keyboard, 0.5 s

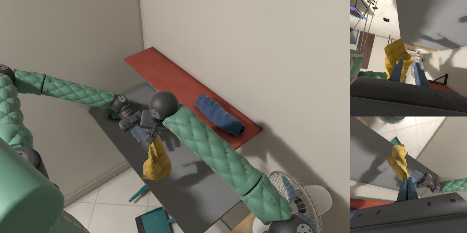R -79 756 638, -22 94 27, -97 -24 4, 2. L -151 985 801, 57 40 -72, 78 0 62, 30. Base. Camera 1164, 0 72 69, 100 0 0

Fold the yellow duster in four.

R> a2 r1 s2 i2 q10 l3 x2
